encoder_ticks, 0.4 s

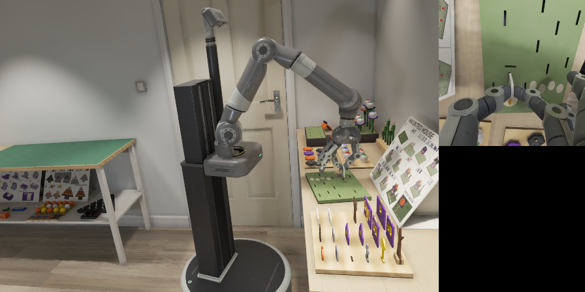R joints -22 24 -16 107 -11 64 143, 547 65 85, -8 -3 -100, -92 -37 8, 0, tips 0 -12 175, 30 95 176, 0 10 177, -30 95 176. Torso joints 659. Base. Camera 685 -1289 649, -45 84 -31, 89 43 -12
1803,2321,1864,3266,1925,2778,3676,0,0,-12,175,30,95,176,0,10,177,-30,95,176,659,0,0,2048

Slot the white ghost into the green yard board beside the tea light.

1799,2333,1863,3257,1917,2784,3675,0,0,0,169,30,95,176,0,-10,168,-30,95,177,659,0,0,2048
